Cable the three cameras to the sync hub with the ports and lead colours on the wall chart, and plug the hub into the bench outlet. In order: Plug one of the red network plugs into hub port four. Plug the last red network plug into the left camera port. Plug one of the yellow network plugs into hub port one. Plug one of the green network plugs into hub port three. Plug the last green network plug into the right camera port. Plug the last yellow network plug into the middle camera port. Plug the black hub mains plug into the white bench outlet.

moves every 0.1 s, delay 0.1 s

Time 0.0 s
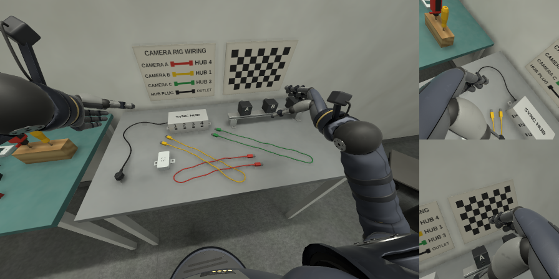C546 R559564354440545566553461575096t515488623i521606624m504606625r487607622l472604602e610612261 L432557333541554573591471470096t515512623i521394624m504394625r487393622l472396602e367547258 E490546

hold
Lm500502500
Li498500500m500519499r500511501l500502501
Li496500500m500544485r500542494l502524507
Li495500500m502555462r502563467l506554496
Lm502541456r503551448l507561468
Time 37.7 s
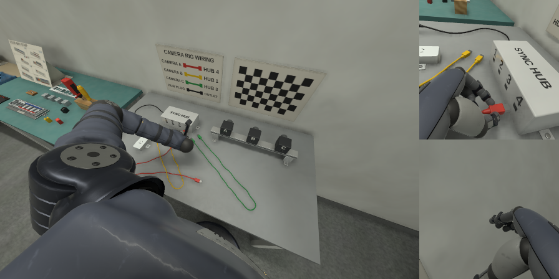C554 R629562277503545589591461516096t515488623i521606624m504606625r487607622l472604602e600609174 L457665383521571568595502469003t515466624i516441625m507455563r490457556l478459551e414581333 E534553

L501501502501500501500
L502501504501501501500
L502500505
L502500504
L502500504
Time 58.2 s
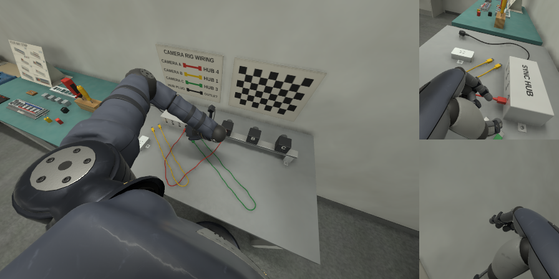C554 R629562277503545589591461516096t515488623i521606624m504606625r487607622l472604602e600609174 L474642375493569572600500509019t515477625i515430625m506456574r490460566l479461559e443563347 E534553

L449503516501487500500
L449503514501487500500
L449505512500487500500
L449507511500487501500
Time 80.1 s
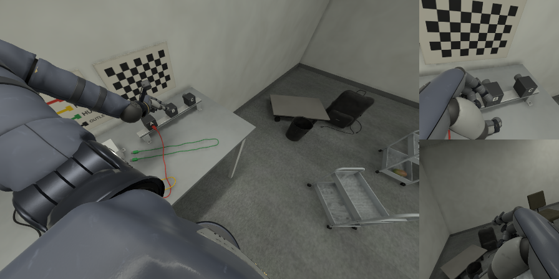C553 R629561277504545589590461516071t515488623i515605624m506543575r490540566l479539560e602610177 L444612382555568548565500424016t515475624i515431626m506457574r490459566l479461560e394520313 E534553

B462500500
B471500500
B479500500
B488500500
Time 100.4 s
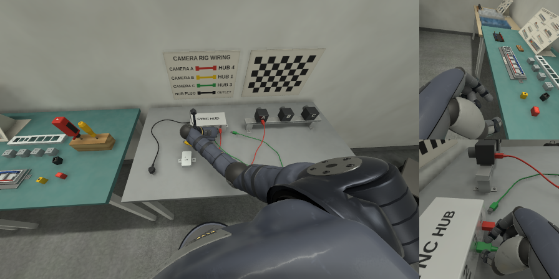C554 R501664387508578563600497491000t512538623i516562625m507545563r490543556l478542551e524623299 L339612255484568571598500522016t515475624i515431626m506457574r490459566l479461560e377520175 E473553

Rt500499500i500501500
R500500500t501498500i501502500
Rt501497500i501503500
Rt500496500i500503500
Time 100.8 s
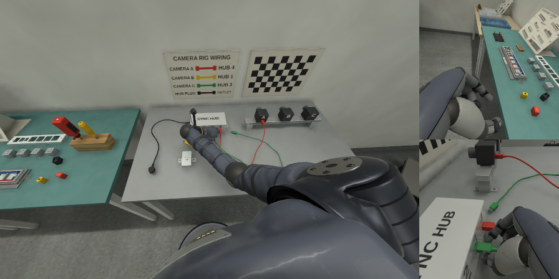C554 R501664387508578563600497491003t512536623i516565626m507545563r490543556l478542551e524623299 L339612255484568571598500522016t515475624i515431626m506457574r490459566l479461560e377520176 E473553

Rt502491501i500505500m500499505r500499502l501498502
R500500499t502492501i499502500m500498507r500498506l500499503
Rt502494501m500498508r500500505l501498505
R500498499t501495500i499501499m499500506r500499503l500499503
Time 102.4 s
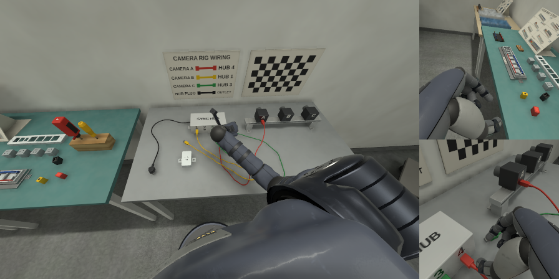C554 R520653382480581555592496539018t515523624i515570626m506543574r490540566l479539559e564629287 L339612255484568571598500521016t515475624i515431626m506457574r490459566l479461560e377520176 E473553

R527498503498482499500e549481496
R527498504498481499500
R528499504498481500500
R527501504498481500500
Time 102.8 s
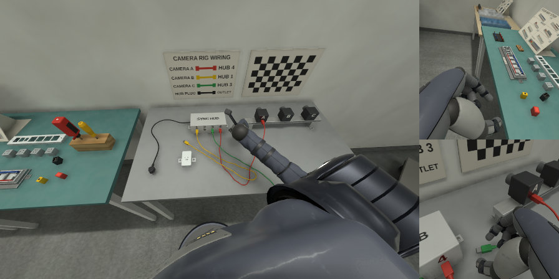C554 R533652383465583543575497566018t515523624i515570626m506543574r490540566l479539559e585621286 L339612255484568571598500521016t515475624i515431626m506457574r490459566l479461560e377520176 E473553

R525503505498483500500
R522505506498485500500
R517509505499488500500
R512512505499491500500
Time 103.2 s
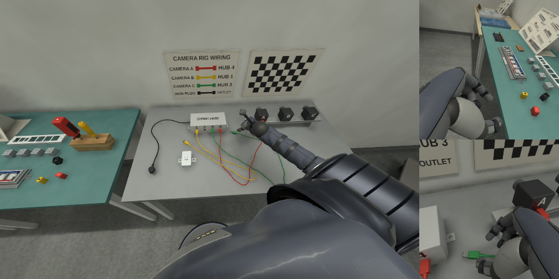C554 R543653385456585530555500583018t515523624i515570626m506543574r490540566l479539559e601609286 L339612255484568571598500521016t515475624i515431626m506457574r490459566l479461560e377520176 E473553

R507509503
hold
hold
hold
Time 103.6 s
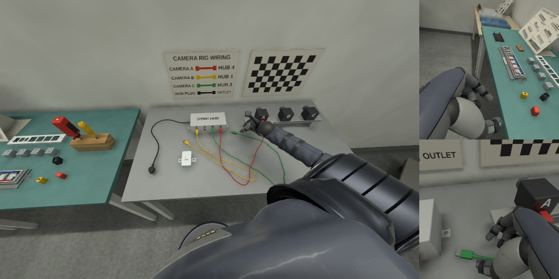C554 R547657386454585525548500587018t515523624i515570626m506543574r490540566l479539559e604605286 L339612255484568571598500522016t515475624i515431626m506457574r490459566l479461560e377520175 E473553

R495508503500497500500e498499506
R491515507500493500500t500503501i499497500
R489519509501491500500t500504500i500494499
R489520509501491500500t500502500i500498500
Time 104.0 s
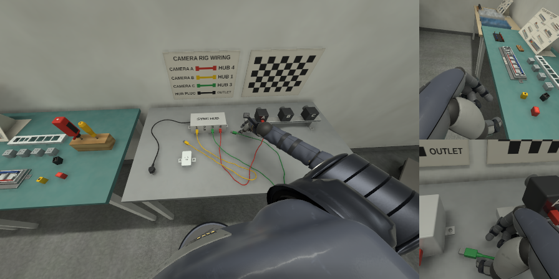C554 R544661388452585522542500591017t515524625i515569626m506543574r490540566l479539559e603605289 L339612255484568571598500522016t515475624i515431626m506457574r490459566l479461560e377520176 E473553

R491520507500493500500
R493517504500495500500
R494515502
R496512501
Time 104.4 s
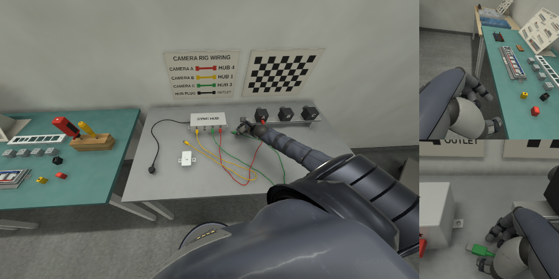C554 R540669390450585518533500594015t515526624i515568626m506543574r490540566l479539559e599607293 L339612255484568571598500522016t515475624i515431626m506457574r490459566l479461560e377520176 E473553

R498506501
hold
hold
R500500499t500504500i500495500
Ri500494500
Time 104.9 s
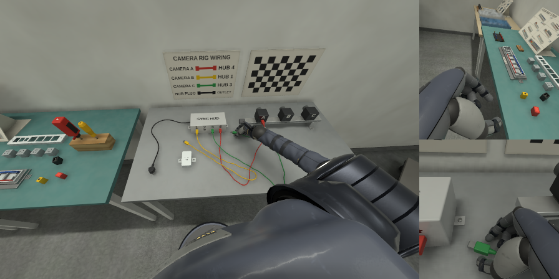C554 R540672390450585518534500594015t515526624i515568626m506543574r490540566l479539559e597609293 L339612255484568571598500522016t515475624i515431626m506457574r490459566l479461560e377520176 E473553

Rt500504500i500494500
Rt500504500i500493500
Rt500504500i500493500
Rt500504500i501493500
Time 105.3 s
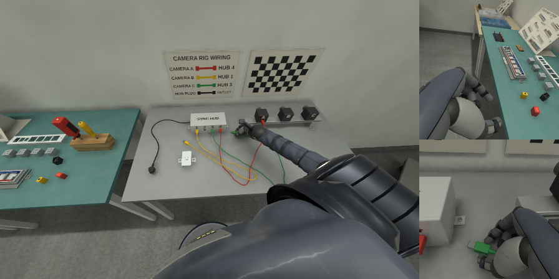C554 R540672390450585518534500594007t515530624i515561626m506543574r490540566l479539559e597609293 L339612255484568571598500522016t515475624i515431626m506457574r490459566l479461560e377520176 E473553

Rt500503499i501495498
Rt501510497i502489496m500500498r500501498l500501498
Rt502516494i503484493m500500497r500500497l501500497
Rt502518494i503483493r500500497l501501497
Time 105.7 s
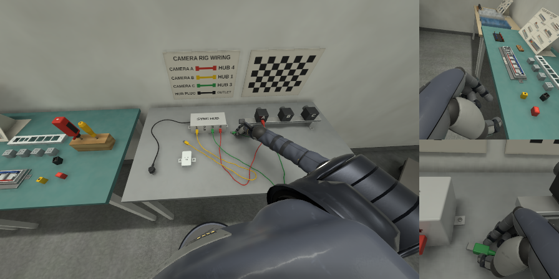C554 R540672390450585518534500594005t515531625i516558626m506543574r490540565l479539559e597609293 L339612255484568571598500522016t515475624i515431626m506457574r490459566l479461560e377520176 E473553

Rt502518494i503482493m500500497r500500497l501501497
Rm500500497r500500497
Rm500500497r500500497l500500498
Ri502483493m500500497r500500497l500500498
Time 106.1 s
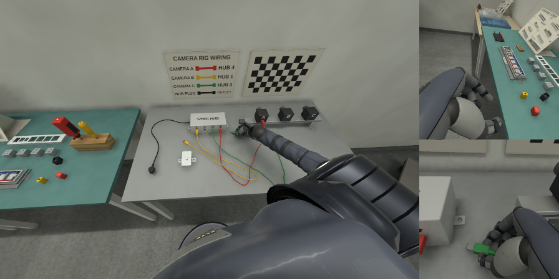C554 R540672390450585518534500594003t515532624i517557626m506544570r490540561l479540555e597609293 L339612255484568571598500522016t515475624i515431626m506457574r490459566l479461560e377520176 E473553

hold
R500498500m500500497r500501497l500501498
R501491499
R503483498m500500497l500501498
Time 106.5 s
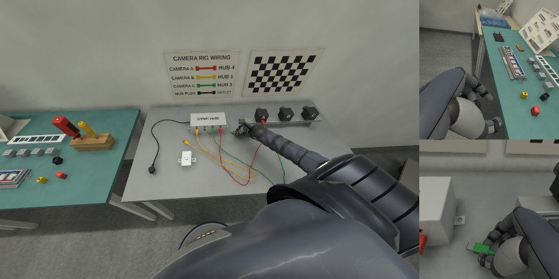C554 R540671390450585518534500594004t515532624i516557626m506544567r490540558l479540553e597609293 L339612255484568571598500522016t515475624i515431626m506457574r490459566l479461560e377520176 E473553

R508476492500502500500
R514472485500504500500m500501498r500501499l500501499
R521470479500508500500e525481482
R527468476500511500500e525481478
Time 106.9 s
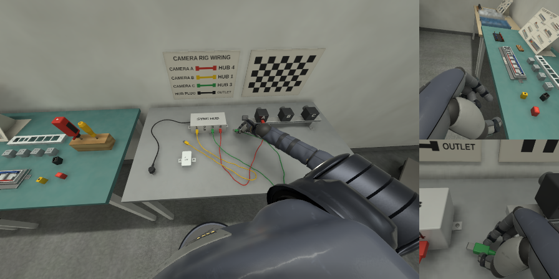C554 R543662387451585520537500593004t515532624i516557626m506544564r490541557l478541551e604604289 L339612255484568571598500522016t515475624i515431626m506457574r490459566l479461560e377520175 E473553

R532469475499513500500r499501499e523482474
R535471476499515500500e520484471
R537474477500515499500
R539477478500515499500
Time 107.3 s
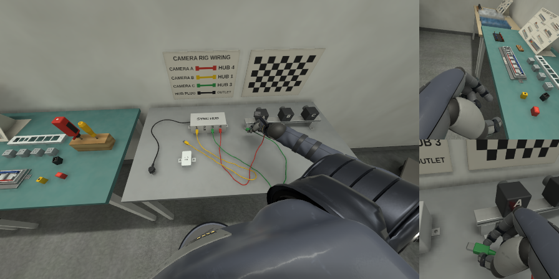C554 R557648377456585528554500584004t515532624i516557626m506545563r490542556l478542551e614596278 L339612255484568571598500522016t515475624i515431626m506457574r490459566l479461560e377520176 E473553

R542479480500515500500
R544481482499515500500
R547484484499515500500e505494470
R548488486500515500500e503494473
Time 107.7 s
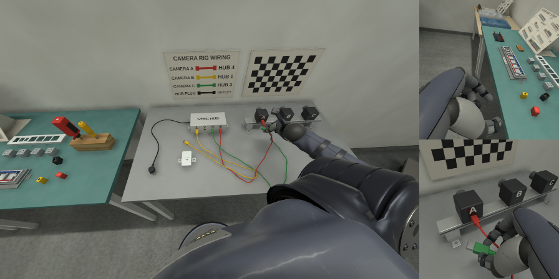C554 R575639368463585537571500570004t515532624i516557626m506545563r490543556l478542551e618593264 L339612255484568571598500522016t515475624i515431626m506457574r490459566l479461560e377520176 E473553

R549491489500515499500
R550493491499515499500
R550496495500515499500e491513484
R550499498500515499500e490515490
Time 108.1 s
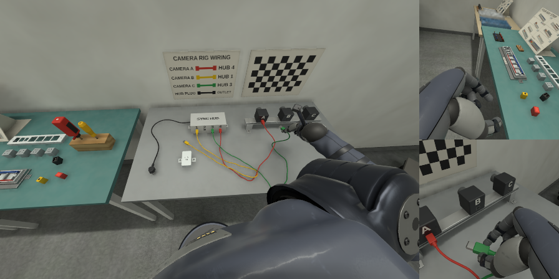C554 R596634363473585544585500553004t515532624i516557626m506545563r490543556l478542551e618592253 L339612255484568571598500522016t515475624i515431626m506457574r490459566l479461560e377520176 E473553

R550503501500515500500e495508498
R550505505500515500500
R549508509500515499500
R547511512500515499500e499504518
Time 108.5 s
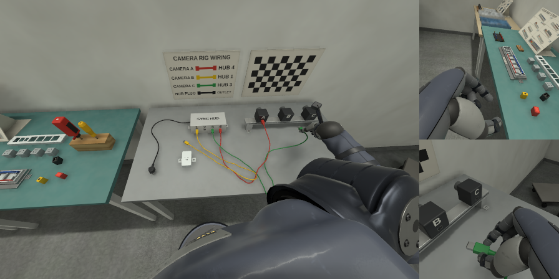C554 R616634363482585549594500535004t515532624i516557626m506545563r490543556l478542551e616596252 L339612255484568571598500522016t515475624i515431626m506457574r490459566l479461560e377520176 E473553

R545513515500515499500e500502524
R543515519500515499500e499503530
R540517523500514500500e497504536
R535518526500512500500e495502540
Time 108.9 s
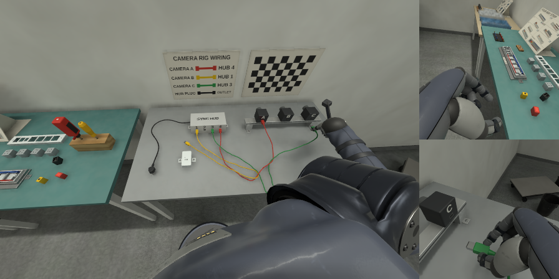C554 R639641370495586551599499511004t516532624i516557626m506545563r490543556l478542551e615598262 L339612255484568571598500522016t515475624i515431626m506457574r490459566l479461560e377520176 E473553

R526516527500509499500e494500539
R517513527500506499500
R508509523
R502504518500501499500
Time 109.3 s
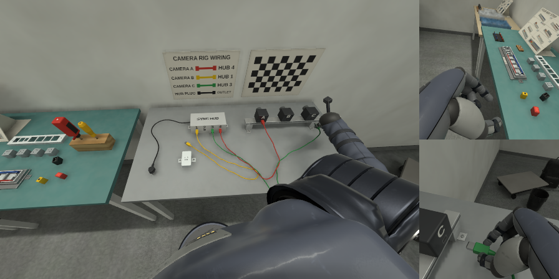C554 R651648382502586551600499497004t515532624i516557626m506545563r490543556l478542551e612598278 L339612255484568571598500522016t515475624i515431626m506457574r490459566l479461560e377520175 E473553

R499501509
R499500503
hold
hold
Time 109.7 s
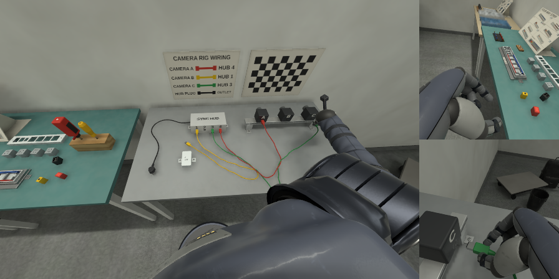C554 R652649386503586551600499496004t515532624i516557626m506545563r490543556l478542551e611598284 L339612255484568571598500522016t515475624i515431626m506457574r490459566l479461560e377520175 E473553

hold
R500500500
hold
R500500502500499500500
R500501505499496500500
R500501508499494499500
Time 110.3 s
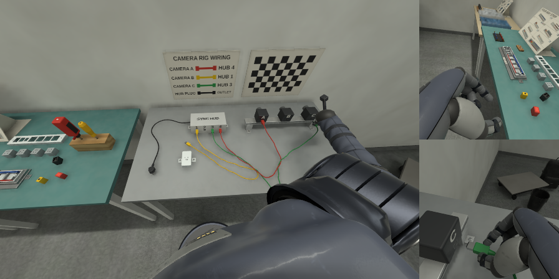C554 R652649387503586551600499497004t515532624i516557626m506545563r490543556l478542551e611598284 L339612255484568571598500522016t515475624i515431626m506457574r490459566l479461560e377520176 E473553

R500500511500495499500
R499500510500497499500
R499499507500498500500
R500500504
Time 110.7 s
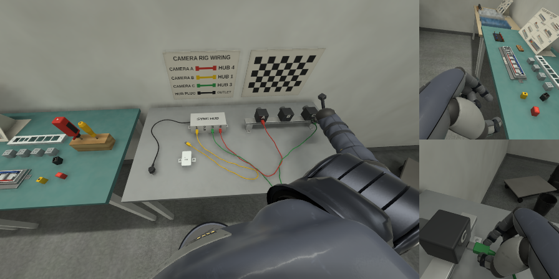C554 R652650391500586551600497504004t516532624i516557626m506545563r490543556l478542551e610597287 L339612255484568571598500522016t515475624i515431626m506457574r490459566l479461560e377520175 E473553

R500499504500500500500
R500500505
R500500505
R499499505
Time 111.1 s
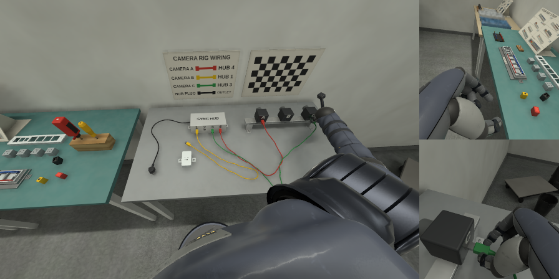C554 R652650393500586551600498504004t515532624i516557626m506545563r490543556l478542551e609597289 L339612255484568571598500522016t515475624i515431626m506457574r490459566l479461560e377520176 E473553

hold
R500500503
hold
hold
